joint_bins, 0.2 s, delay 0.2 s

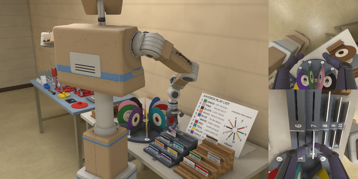R joints 57 22 -97 66 -60 -18 -29, 354 -225 127, -4 1 -100, -94 35 4, 0, tips 0 -7 146, 0 7 146. L joints 65 73 -79 117 -83 -9 -12, 267 418 310, -5 -3 -100, 82 58 -6, 52, tips 0 34 146, 0 -34 146. Torso joints 738. Base. Camera -1020 -877 880, 79 53 -31, 55 -83 -1

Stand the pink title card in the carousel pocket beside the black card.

128 128 128 128 128 128 128 0 128 128 128 128 128 128 128 128 128 128 128 128 128 106 128 128 128 128 128 128 128 128 128 128
